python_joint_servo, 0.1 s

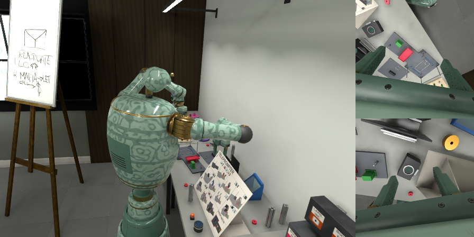R joints 85 46 -95 98 114 -98 -85, 460 -239 197, -8 -1 -100, -21 -98 3, 70. L joints 127 18 -108 116 140 -85 114, 346 34 377, 0 0 -100, 0 100 0, 110. Torso joints 381. Base. Camera -738 -838 919, 73 59 -35, 64 -77 4
right.servo_j([1.482, 0.800, -1.662, 1.713, 1.996, -1.719, -1.482])
right.gripper.move(0.070)
left.servo_j([2.211, 0.315, -1.877, 2.028, 2.441, -1.488, 1.991])
left.gripper.move(0.110)
torso.move(0.381)
base.move(0.000, 0.000, 0.000)

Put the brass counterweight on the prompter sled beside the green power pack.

right.servo_j([1.475, 0.905, -1.643, 1.688, 2.088, -1.777, -1.653])
left.servo_j([2.211, 0.315, -1.877, 2.027, 2.441, -1.489, 1.991])
